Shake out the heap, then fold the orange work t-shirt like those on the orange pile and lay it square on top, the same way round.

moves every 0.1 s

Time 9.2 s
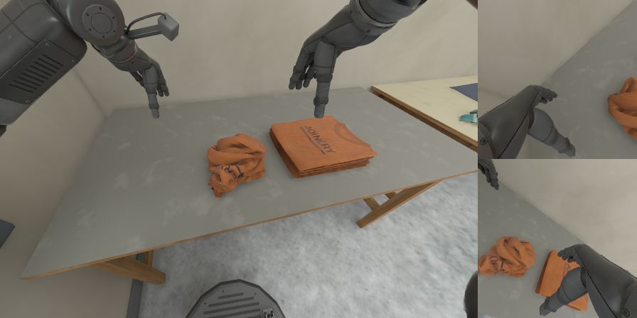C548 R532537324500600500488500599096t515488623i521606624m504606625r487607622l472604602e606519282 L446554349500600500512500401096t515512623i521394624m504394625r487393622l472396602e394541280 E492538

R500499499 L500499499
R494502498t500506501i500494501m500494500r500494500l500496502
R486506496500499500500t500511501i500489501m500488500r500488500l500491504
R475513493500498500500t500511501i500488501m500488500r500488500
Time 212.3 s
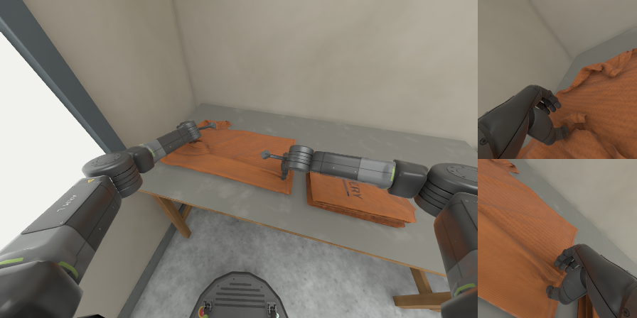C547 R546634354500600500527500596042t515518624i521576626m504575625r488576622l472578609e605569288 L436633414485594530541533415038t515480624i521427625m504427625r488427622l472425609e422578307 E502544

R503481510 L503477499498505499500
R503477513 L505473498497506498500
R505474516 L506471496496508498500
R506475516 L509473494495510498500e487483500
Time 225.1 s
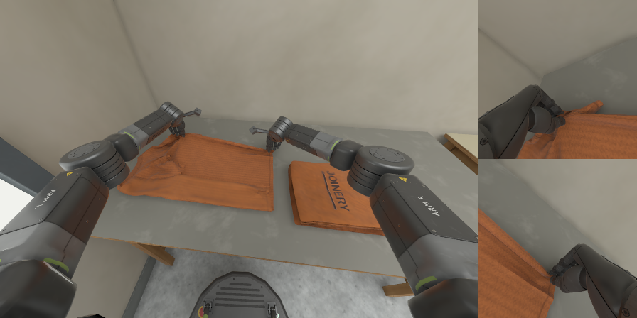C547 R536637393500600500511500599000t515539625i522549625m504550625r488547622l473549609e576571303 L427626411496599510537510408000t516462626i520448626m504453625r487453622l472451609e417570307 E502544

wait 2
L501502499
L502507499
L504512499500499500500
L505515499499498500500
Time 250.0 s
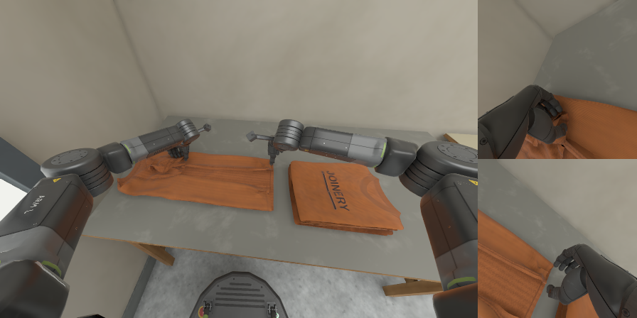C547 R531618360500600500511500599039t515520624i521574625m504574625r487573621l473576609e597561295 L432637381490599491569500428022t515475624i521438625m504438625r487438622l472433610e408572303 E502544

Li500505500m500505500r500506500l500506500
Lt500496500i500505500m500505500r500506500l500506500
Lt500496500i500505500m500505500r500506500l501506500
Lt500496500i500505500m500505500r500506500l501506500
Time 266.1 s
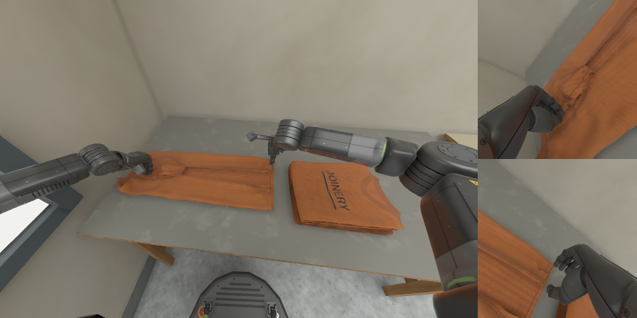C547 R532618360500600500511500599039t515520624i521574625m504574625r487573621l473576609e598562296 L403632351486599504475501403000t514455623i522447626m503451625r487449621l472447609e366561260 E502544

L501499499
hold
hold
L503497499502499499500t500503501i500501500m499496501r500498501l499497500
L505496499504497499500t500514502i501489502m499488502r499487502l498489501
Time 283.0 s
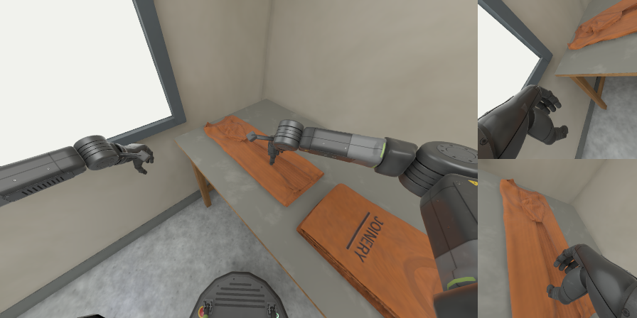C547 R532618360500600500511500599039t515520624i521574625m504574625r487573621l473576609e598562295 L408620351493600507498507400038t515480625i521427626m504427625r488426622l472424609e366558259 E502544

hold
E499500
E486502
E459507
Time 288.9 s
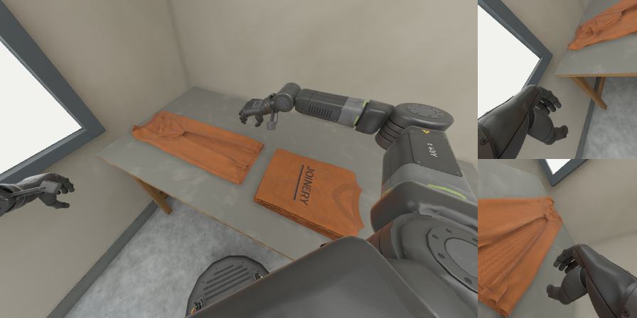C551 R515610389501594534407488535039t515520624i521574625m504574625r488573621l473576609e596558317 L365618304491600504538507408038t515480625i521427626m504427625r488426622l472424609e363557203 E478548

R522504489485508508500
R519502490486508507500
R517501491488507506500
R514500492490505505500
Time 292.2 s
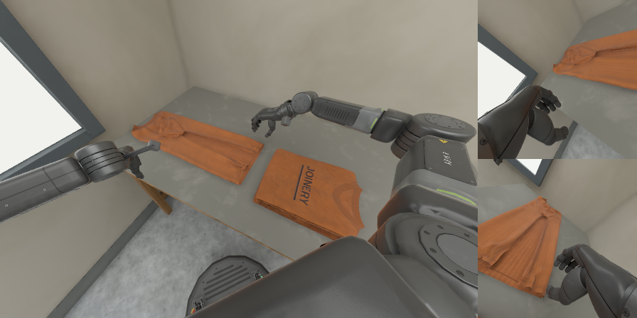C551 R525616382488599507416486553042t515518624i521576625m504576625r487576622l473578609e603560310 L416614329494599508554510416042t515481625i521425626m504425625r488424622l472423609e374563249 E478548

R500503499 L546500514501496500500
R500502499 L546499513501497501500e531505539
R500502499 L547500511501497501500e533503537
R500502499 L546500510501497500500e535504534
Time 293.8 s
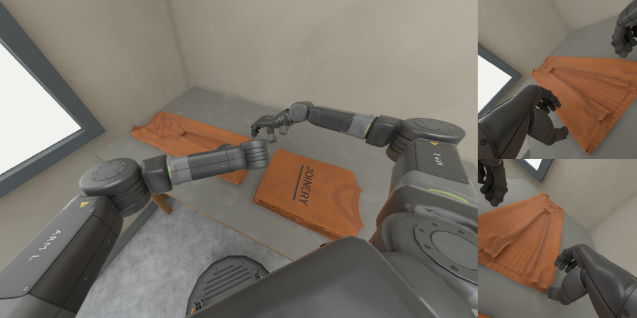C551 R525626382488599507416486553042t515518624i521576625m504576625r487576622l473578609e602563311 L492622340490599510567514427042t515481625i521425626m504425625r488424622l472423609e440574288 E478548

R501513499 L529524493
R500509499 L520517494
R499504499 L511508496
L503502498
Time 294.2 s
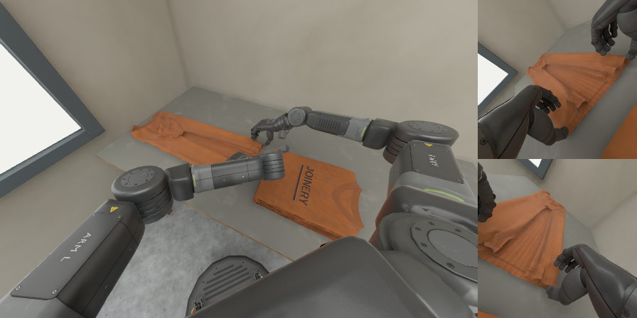C551 R525630382488599507416486553042t515518624i521576625m504576625r487576622l473578609e601565311 L501630338490599510568514428042t515481625i521425626m504425625r488424622l472423609e449578286 E478548

hold
hold
hold
hold
L498499499
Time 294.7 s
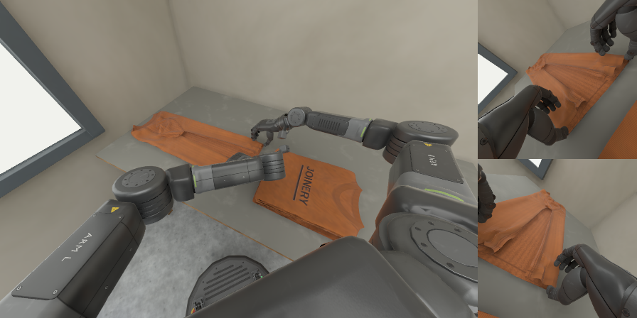C551 R525630382488599507416486553042t515518624i521576625m504576625r487576622l473578609e601565311 L501630338490599510568514428042t515481625i521425626m504425625r488424622l472423609e449578286 E478548

R499497498
hold
R499498499
hold
hold
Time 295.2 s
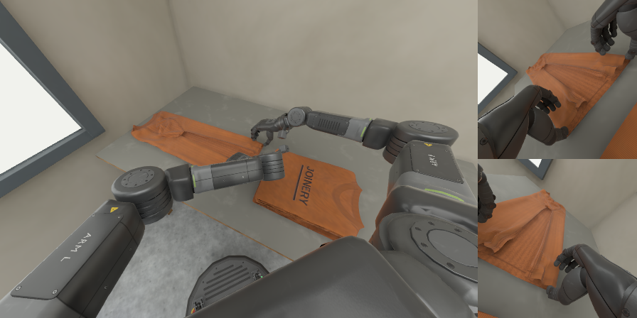C551 R525630382488599507416486553042t515518624i521576625m504576625r487576622l473578609e601565311 L501630338490599510568514428042t515481625i521425626m504425625r488424622l472423609e449578286 E478548

R499501498 L499501498
R499505498 L499505498e503507497
R499509498 L499509498e504512495
R499511498 L499512499e504514495
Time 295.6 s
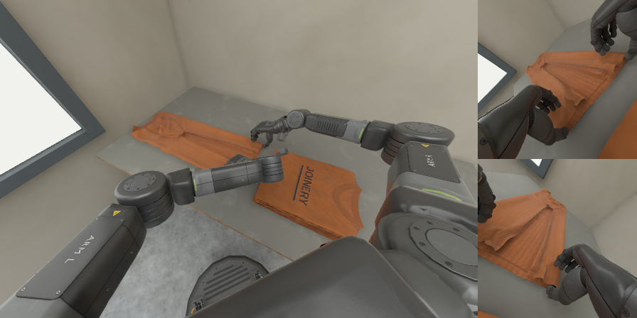C551 R525633382488599507416486553042t515518624i521576625m504576625r487576622l473578609e600566311 L501633338490599510568514428042t515481625i521425626m504425625r488424622l472423609e449581285 E478548

R499513498 L499513499e504514495
R499513498 L499513499e504513495
R499509498 L499510498e504511495
R500507498 L499508498e504509495
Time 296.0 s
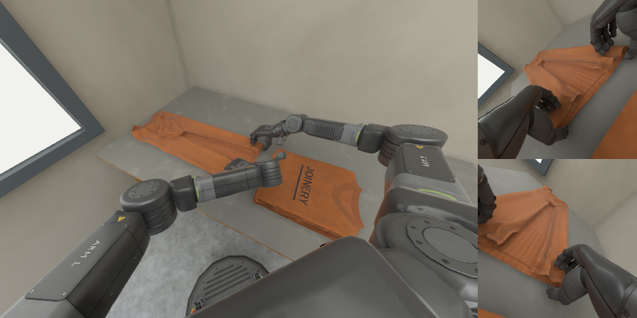C551 R525638381488599507416486553042t515518624i521576625m504576625r487576621l473578609e600568312 L501638337490599510568514428042t515481625i521425626m504425625r488424622l472423609e450586283 E478548

Le503505497
R499500499
R499500499
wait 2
R498500499t500505500i500495500m500495500r500495500l500495500 L499501500t500495500i500506500m500505500r500505500l501506500
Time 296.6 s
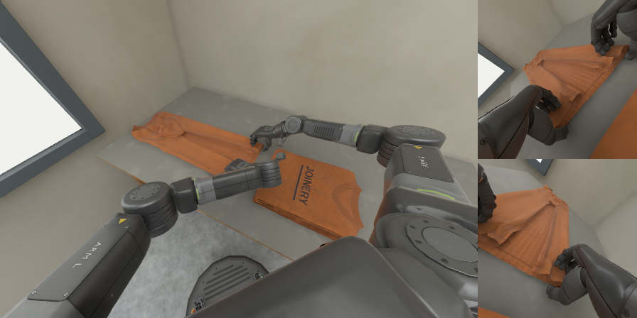C551 R525639381488599507416486553042t515518624i521575625m504576625r487576621l473578609e599568312 L501639338490599510568514428042t515481624i521425626m504425625r488424622l472423609e450588283 E478548

R497500500 L498501501
R497501501m500495500r500495500l500495500 L497501501i500506500m500505500r500505500
R497501501t500504500i500495500m500495500r500495500l500495500 L496501502t501495500i500507500m500505500r500506500l500505500
R496501500t500504500m500495500r500495500l500495500 L496501502t500495500i500506500m500505500r500506500l500505500
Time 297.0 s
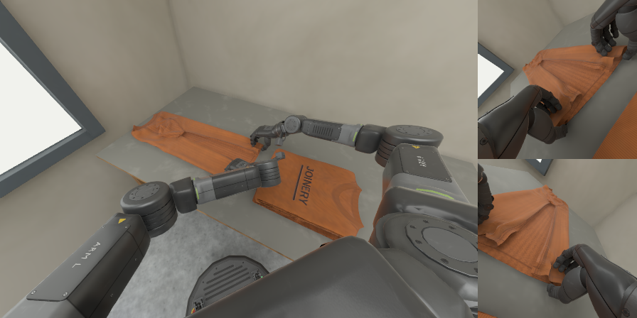C551 R524639382488599507416486553032t515522624i521569625m504569625r488569622l473571609e598568313 L500639339491599510568514428030t515477625i521433626m504431625r488431622l473430609e450588283 E478548

R496501500i500496500m500495500r500495500l500495500 L496501502i500507500m500505500r500506500l500505500
R496501501t500504500i500495500m500495500r500495500l500495500 L497502502t500495500i500507500m500505500r500506500l500505500
R497501501t500505500m500495500r500495500l500495500 L497502502t500494500i500507500m500505500r500506500l500505500
R497501501i500495500m500495500r500495500l500495500 L496502502i500507500m500505500r500506500l500505500
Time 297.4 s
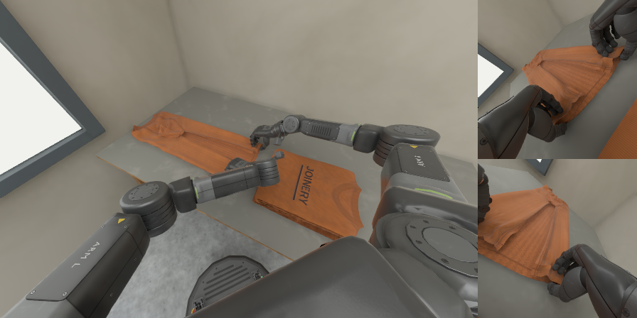C551 R523639383488599507416486553023t515525624i521564625m504563625r488563622l473565609e598569313 L500639339491599510568514428019t514473625i521441626m504437625r488439622l473436609e449587283 E478548

R497501501t500505500i500495500m500495500r500495500l500495500 L496502502t501493500i500507500m500505500r500506500l500505500
R496501501t500505500i500495500m500495500r500495500l500495500 L496502502t500493500i500508500m500505500r500506500l500505500
R496502501t500506500i500495500m500495500r500495500l500495500 L496502502t500493500i500508499m500505500r500506500l500505500
R496502501t500506500i500495500m500494500r500495500l500495500 L496502502t500492499i500508498m500506500r500506500l500505500
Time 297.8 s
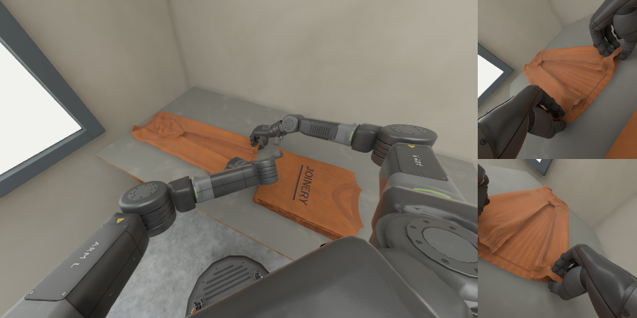C551 R522639383488599507416486553015t515528625i521559626m504558626r488557622l473559609e597569314 L499639340491599510568514428008t515468625i521448626m504443626r488446622l472443609e449587283 E478548

Rt500507500i500494500m500494500r500495500l500495500 L496503501500499500500t500491499m500506500r500506500l500505500
R498502500t500508499i500494499m500494499r500495500l500495500 Lt500491499m500506500r500506499l500505500
Rt500508499i500494499m500494499r500495500l500495500 Lt500495499m500506499l500505500
Rt500508499i500494499m500494499r500495500l500495500 Lt500497499m500507499l500505500
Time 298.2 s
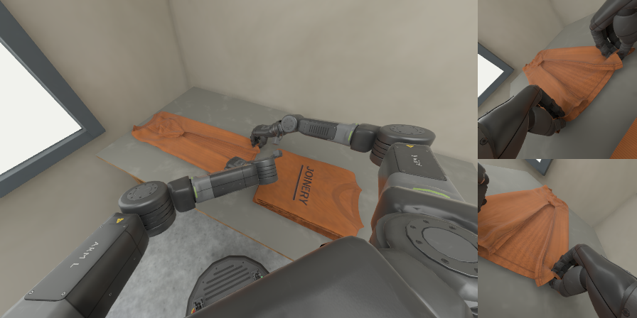C551 R522639384488599507416486553003t515535625i521553625m504552626r487551622l473553609e596569314 L498639341491599510569514429002t515466626i522450626m504448626r487452621l472449609e449587283 E478548

Rm500494500r500495500l500496500 Lt500488497i499506498m500504498r500501500
Rt500507499i500495499m500499499l500497500 Lt502476492i498511496m501505497
R500502499500500500500t500505499i500498500m500498499 L499503499t503466486i498516493m501507495
Rt502517494i499493497m500495497 Lt504465484i498518492m501509495
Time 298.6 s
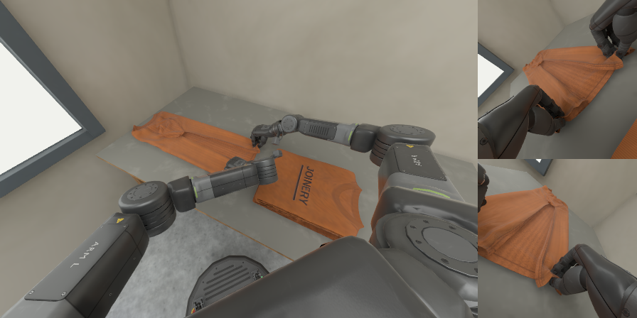C551 R521639384487599508416485553001t515535625i522551626m504552626r487547622l473549609e596569314 L498639341491599510569514429000t515464625i520450625m504449625r487453622l472451609e449587283 E478548

Rt503527489i498487494m501491496
Rt504533485i498483492m501489495
L498502499
hold
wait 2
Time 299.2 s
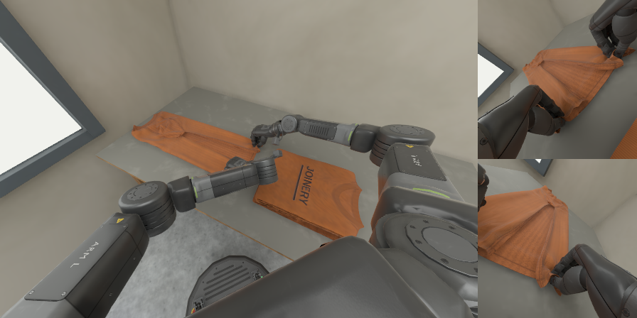C551 R521639384487599508416485553000t514537625i519551625m503551626r487547622l473549609e596569314 L498639341491599510569514429000t515464625i520450625m504449625r487453621l472451609e449587283 E478548

hold
R499498499 L497498500
R498494500 L495494500500501500500
R496488501e499493503 L493489501
R493483502 L492484501501502499500
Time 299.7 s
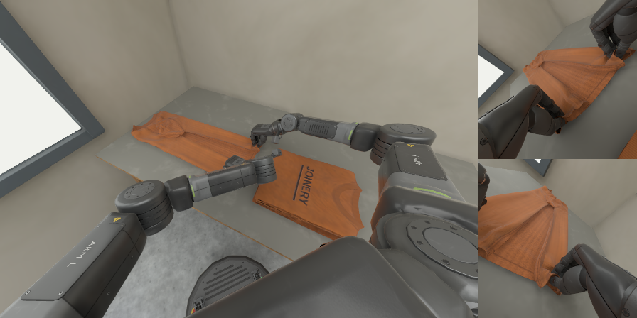C551 R521637384488599507416486553000t514537625i519551625m503550626r487547622l473549609e596568314 L497637341491599510568514428000t515464625i520450625m504450625r487453621l472451609e447586283 E478548

R492480503 L492481501
R491480503500501499500 L491480502501501498500
R491481503 L491482503500501498500
R490482503499501499500 L490482503
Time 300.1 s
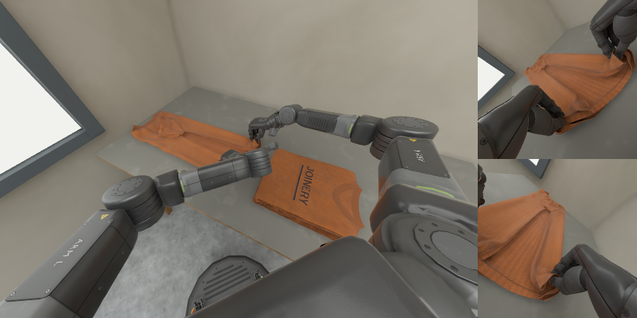C551 R518630386488599507417486554000t514537625i519551625m503550626r487547622l473549609e595565316 L494630342493599511567513427000t515464625i520450625m504450625r487453621l472451609e442584284 E478548

R491486502 L491486503500501499500
R493489502 L494490502
R497494500 L496494500
L499497499
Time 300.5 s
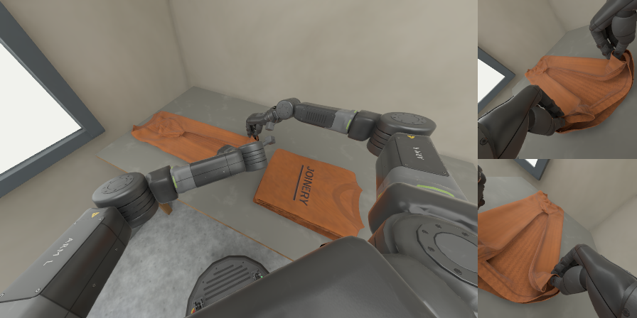C551 R515626387489599506417487554000t514537625i519551625m503550626r487547622l473549609e593563317 L491626343494599511566512426000t515464625i520450625m504450625r487453621l472451609e439582285 E478548

hold
L500499499
hold
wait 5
R501501498 L502501498
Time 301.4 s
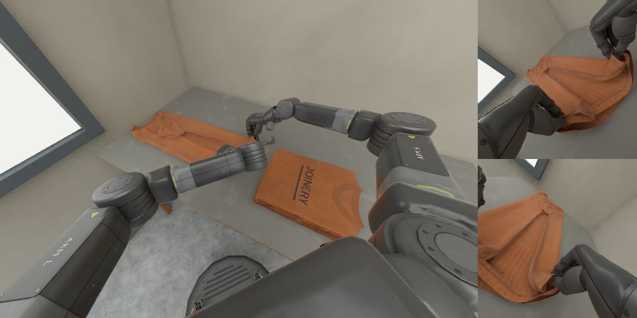C551 R515626387489599506417487554000t514537625i519551625m503550626r487547622l473549609e593563317 L491626343494599511566512426000t515464625i520450625m504450625r487453621l472451609e439582285 E478548

R504504496 L504505497e506499501
R507508495501500500500 L507509495500500501500
R508511494501499501500 L508511494500499502500
R508513494 L510512494
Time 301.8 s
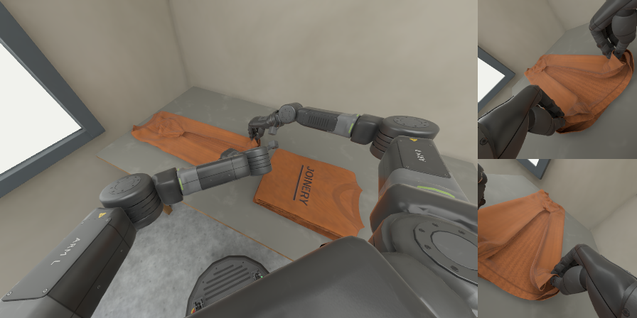C551 R518630385488599507417486553000t514537625i519551625m503550626r487547622l473549609e595565316 L494630342492599511567513427000t515464625i520450625m504450625r487453621l472451609e442583285 E478548

R508513495 L509513494500499501500
R508514495 L508514494500498501500
R507514495 L507514494500498501500
R505511496 L506512495
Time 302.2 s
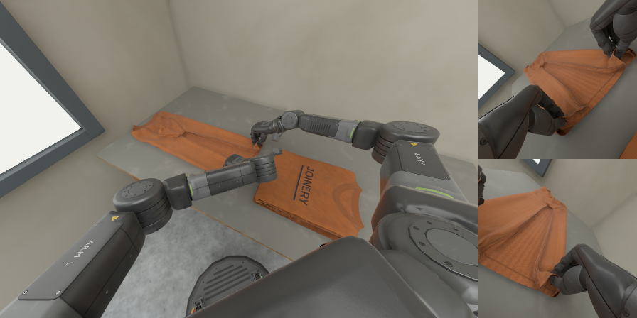C551 R521636384488599507417486553000t514537625i519551625m503550626r487547622l473549609e597567314 L498636340491599511568514428000t515464625i520450625m504450625r487453621l472451609e447586283 E478548

R504508497 L504508496500499500500
L502503498
hold
hold
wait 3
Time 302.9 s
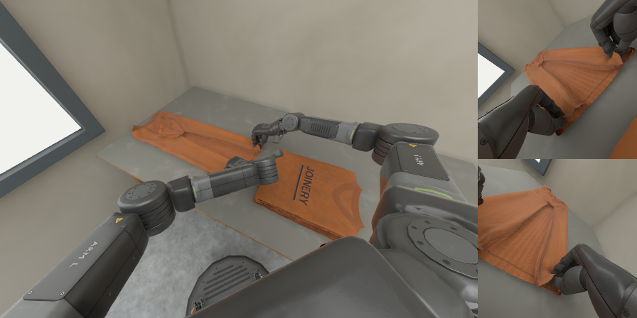C551 R522638383488599507417486553000t514537625i519551625m503550626r487547622l473549609e597568314 L499638340491599511569514429000t515464625i520450625m504450625r487453621l472451609e449587283 E478548

R500498499501499501500i500484493m501491496 L499498498500500501500t504467485i499518492m500507496
R500497498t503520492i501493497m501500498r499508501l498507501 L500497498t503479491i500505498m500499499r499493501l498493501
R501497498t501496499i501512501m501513500r499518501l497517502 L501496498t501502498i501488501m500490500r499480502l498482502
R500496498t500477501i500526501m500525500r500527501l498526500 L500496498t500520500i500477501m500478501r499469502l499475501
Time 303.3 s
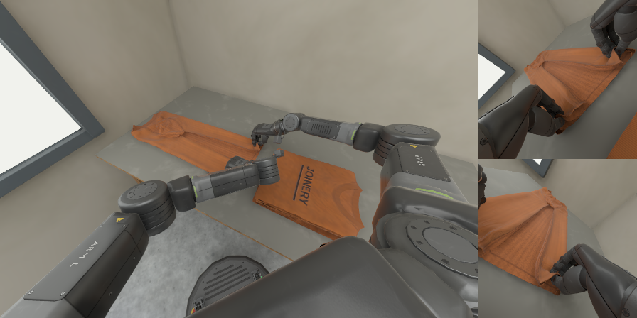C551 R522637383487599508416485552001t515540623i522556626m504556625r486558623l470560611e598568313 L499637339490599510568515429002t515462623i521446626m504444625r486441623l470440611e449587283 E478548

R500496499t501472501i499522500m501521500r500520500l501521499 L500496498t500524500i500474499m500480500r500478499l502476499
R500495499t500479501i499515499r501510499l502512499 L500496498501500500500m500487500r501489498
R500495499t500492500i499507499m501507500r501507499l502508499 L500496498t500507500i500491499m500491500r501496498
R501495498501500501500t500499500i499503499 L500496498501500501500t500501500
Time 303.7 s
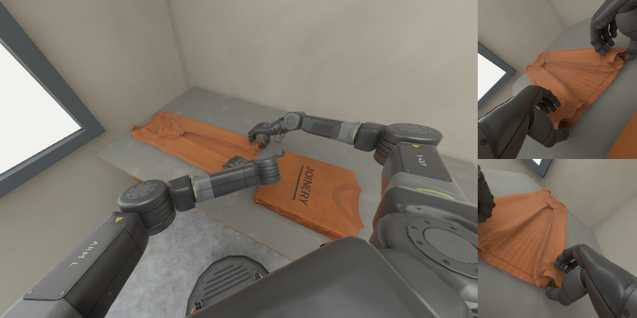C551 R523636383487599508416485552046t515515625i521576626m504575625r488575622l472578610e598568313 L499636339490599511568515429046t515485624i521422625m504425625r487423622l472421609e449587283 E478548

R501496498i500502500 L500496498l500499500
R501496498 L501496498
L501496498
R500496498500500501500e501496500 L500496498
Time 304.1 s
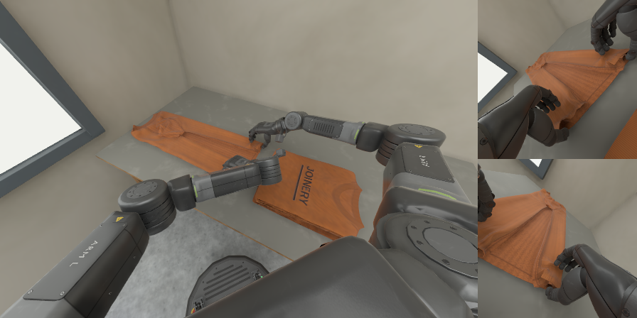C551 R523635383486599509416484552047t515516625i521578626m504577626r488578622l472580609e599567312 L499635339489599511568516429047t515484625i521422625m504423625r487422621l472420609e449586283 E478548

R500496498e502496499 L500496498501500501500
R500495499 L500496498
R500496498501500500500 L500496498
R500496498 L500496499
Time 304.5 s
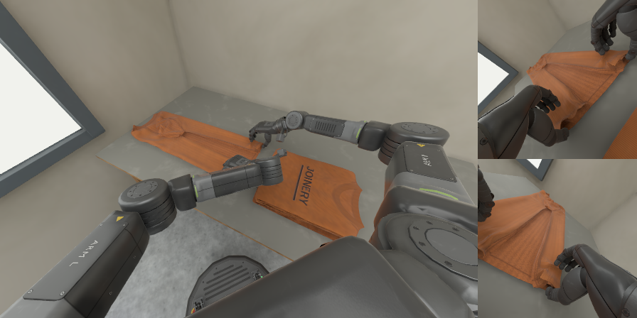C551 R523634383485598509417482552047t515516625i521578626m504577626r488578622l472580609e599566312 L499634338488599512568517429047t515484625i521422625m504423625r487422621l472420610e449586283 E478548

R500497498
hold
hold
R500496501500500501500 L498496497501499501500
R501494502501500502500 L497494495502499501500
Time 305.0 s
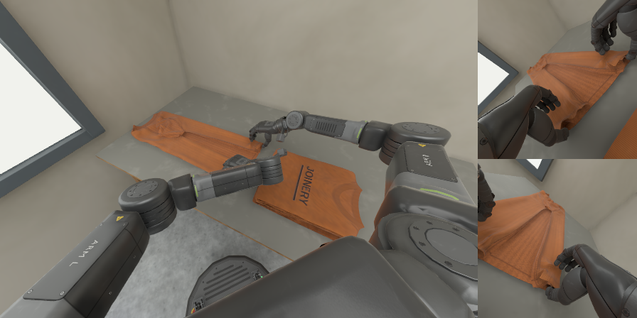C551 R523633383485598509417482552047t515516625i521578626m504577626r488578622l472580609e600566312 L499633338487598512568518429047t515484625i521422625m504423625r487422621l472420610e450586283 E478548

R502491504502500503500 L495491492503499502500
R502489505503501504500 L493490491503498503500
R501489505 L494490492503498503500
R501492503502500502500 L495493494502498502500
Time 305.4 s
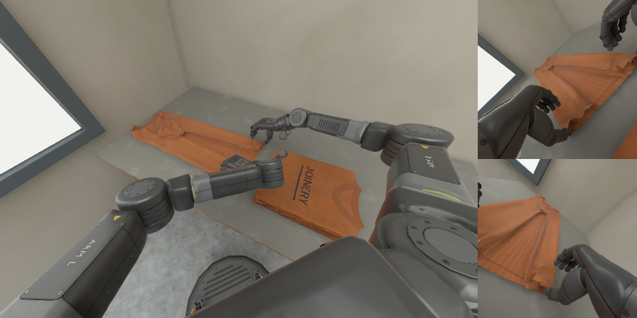C551 R524630386480597512418477552047t515516625i521578626m504577626r488578622l472580609e601566311 L497630336484597516569523432047t515484625i521422625m504423625r487422621l472420610e448585284 E478548

R500495501 L497496496
R499498499500500501500
R499498499
hold
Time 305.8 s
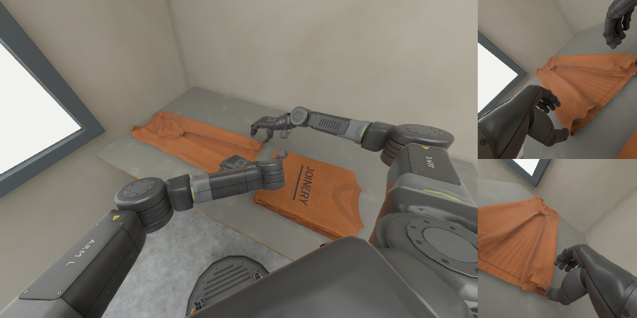C551 R524629386479597513418475552047t515516625i521578626m504577626r488578622l472580609e601567311 L497629335483597517570524432047t515484625i521422625m504423625r487422621l472420610e448585284 E478548

hold
R500501500500497499500i500501500m500501500r500501500l500501500 L499501499500501500500t500501500i500499500m500499500r500499500l500499500e500497501
R501503501500493498500 L498503499499502499500
R502507502499489498500 L497507499498503498500
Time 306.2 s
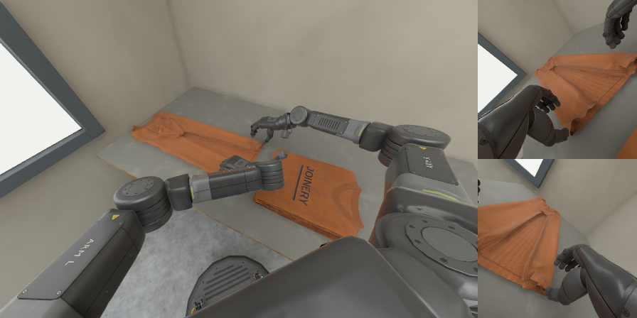C551 R525630387479597512416476548047t515516625i521578626m504578626r488579622l472581609e600568311 L496630335483597517569523431048t515485625i521422625m504422625r487422621l472420610e447585284 E478548

R503509503499486497500 L497509499498504498500
R501511502499486497500 L497511499498504498500
R500511501499489498500 L498511499498503498500
R500511499499494498500 L499512498
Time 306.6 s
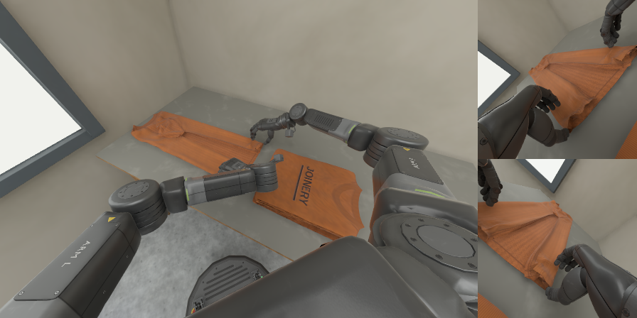C551 R526635388481598506408480533047t515516625i521578626m504578626r488579622l472581609e594572314 L496635335487598514566519427048t515485625i521422625m504422625r487421621l472419610e444587283 E478548

R500510499 L500511498499501499500
R500509498 L500509499
R500507499500500499500 L499507499
hold
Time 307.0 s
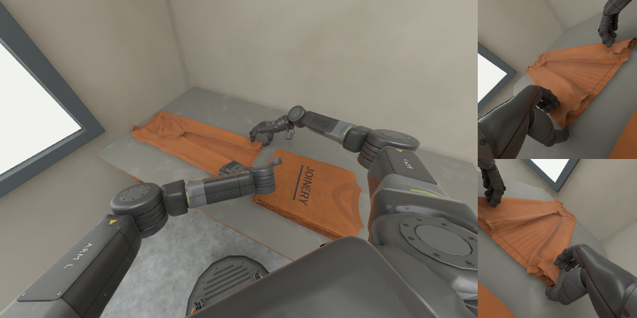C551 R526638388482598506407481531047t516516625i521578626m504578626r488579622l472581609e592574315 L496638335488598513565518427048t515485624i521422625m504422625r487421621l472419610e444589282 E478548

Rt499499500
hold
R499502499 L499502500500500500500
hold
Rt499505500i500495500m500495500r500494500l500495500 L498502500t500495500i500505500m500505500r500505500l500504500
